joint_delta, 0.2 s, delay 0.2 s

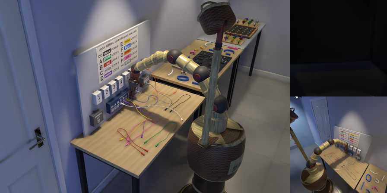R joints -8 41 22 64 2 46 -8, 786 111 113, 13 4 -99, 26 -97 0, 10. Torso joints 239. Base. Camera -832 1452 1453, 62 -57 -54, -67 -74 1

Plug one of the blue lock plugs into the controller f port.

R499520489475500508502490 B500500500
